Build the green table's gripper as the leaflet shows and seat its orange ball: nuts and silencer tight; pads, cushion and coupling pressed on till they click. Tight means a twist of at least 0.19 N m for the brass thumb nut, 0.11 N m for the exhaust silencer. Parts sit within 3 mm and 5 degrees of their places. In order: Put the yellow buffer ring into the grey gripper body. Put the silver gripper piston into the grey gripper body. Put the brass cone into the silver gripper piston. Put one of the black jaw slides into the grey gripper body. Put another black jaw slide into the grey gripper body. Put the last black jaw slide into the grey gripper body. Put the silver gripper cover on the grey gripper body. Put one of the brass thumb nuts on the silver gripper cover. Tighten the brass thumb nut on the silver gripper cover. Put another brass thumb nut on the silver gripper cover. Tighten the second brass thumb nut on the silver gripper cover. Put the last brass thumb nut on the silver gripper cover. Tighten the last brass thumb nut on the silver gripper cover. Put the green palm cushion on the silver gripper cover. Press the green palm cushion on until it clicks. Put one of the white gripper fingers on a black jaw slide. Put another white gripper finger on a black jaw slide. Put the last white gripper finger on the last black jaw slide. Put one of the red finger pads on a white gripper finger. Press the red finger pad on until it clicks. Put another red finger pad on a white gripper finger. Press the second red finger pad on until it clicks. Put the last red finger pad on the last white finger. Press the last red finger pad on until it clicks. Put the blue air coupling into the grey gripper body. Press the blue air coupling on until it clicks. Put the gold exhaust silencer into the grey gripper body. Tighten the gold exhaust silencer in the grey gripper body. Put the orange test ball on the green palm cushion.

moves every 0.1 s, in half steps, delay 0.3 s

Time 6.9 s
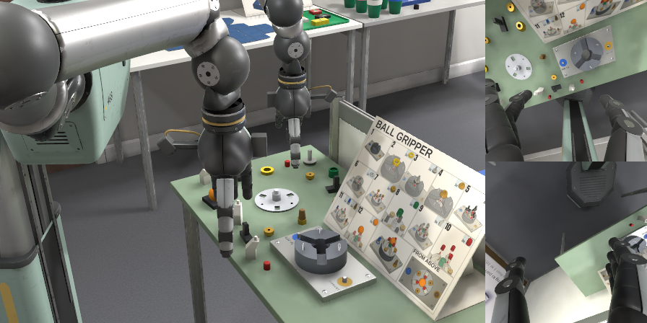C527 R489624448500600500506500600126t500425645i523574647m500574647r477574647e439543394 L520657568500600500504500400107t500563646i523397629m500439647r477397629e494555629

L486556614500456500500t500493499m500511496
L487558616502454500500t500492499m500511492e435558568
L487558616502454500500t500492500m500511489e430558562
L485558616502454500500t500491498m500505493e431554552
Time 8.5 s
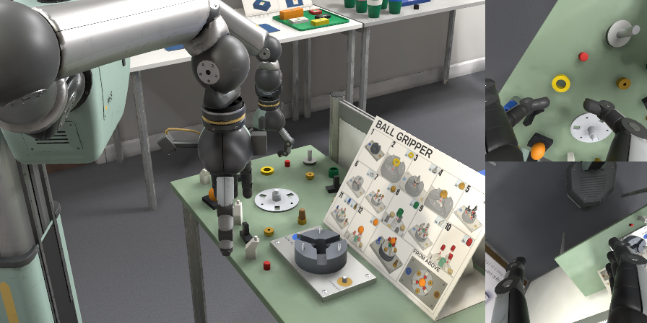C527 R489624449501600500506500600126t500425645i523574647m500574647r477574647e439543394 L511707659500600500588500453046t500534631i523398630m500470630r477398630e454587668

L498498498
hold
L494512501
L488530503
L486546504
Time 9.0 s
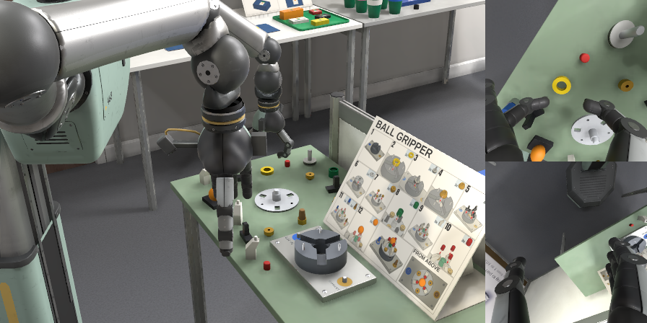C527 R489624449501600500506500600126t500425645i523574647m500574647r477574647e439543394 L511708660500600500588500453048t500534629i523397628m500468631r477397628e454587667

L487556506
L490550503
L496534500
L498516498
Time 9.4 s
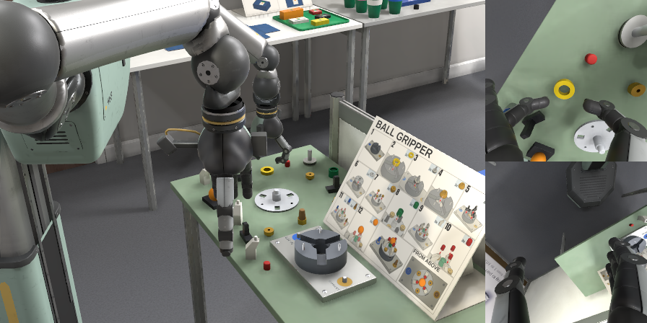C527 R489624449501600500506500600126t500425645i523574647m500574647r477574647e439543394 L509714660500600500588500452048t500534629i523397629m500468631r477397629e456589666

L498504498
hold
Lm500499500
Lm500501500
